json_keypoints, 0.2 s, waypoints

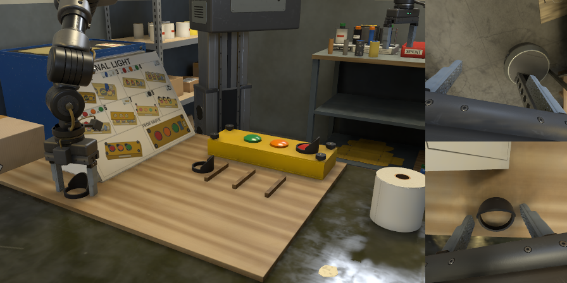R 416 -675 26, 0 0 -100, 67 74 0, 78. L 321 462 284, 0 0 -100, 0 -100 0, 110. Base. Camera 1330 -778 458, -84 42 -34, 45 89 0
{"right": {"points": [416.1, -675.1, 145.9, 383.4, -711.1, 25.7, 449.4, -638.2, 26.2]}, "left": {"points": [321.3, 462.5, 403.7, 321.3, 397.4, 283.7, 321.3, 527.4, 283.6]}, "base": [0.0, 0.0, 0.000]}

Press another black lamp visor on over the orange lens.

{"right": {"points": [416.1, -675.1, 145.5, 392.6, -701.2, 25.3, 440.5, -648.3, 25.7]}, "left": {"points": [321.4, 462.5, 403.7, 321.4, 397.4, 283.7, 321.4, 527.4, 283.7]}}
